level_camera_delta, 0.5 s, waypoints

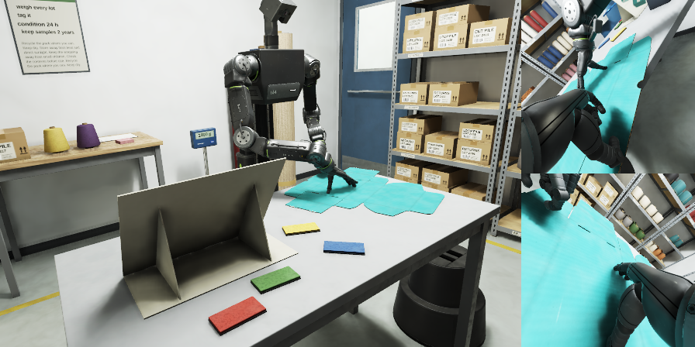R 291 481 1303, 4 100 0, 92 -4 39, 81, tips -14 -21 91, 21 109 93, 1 115 97, -13 110 92, -33 105 70. L 259 461 1494, 1 100 -10, -17 10 98, 27, tips 13 -12 91, 13 -67 91, 5 -36 62, -8 -34 56, -18 -33 50. Base. Camera 1281, -2 29 96, 100 5 0

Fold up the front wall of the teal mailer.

R502509499500506502500t509501504i500500500m494490506r500500500l500500500 L505501507500500500501t500500500i500500500m500500500r500500500l500500500 B500500500
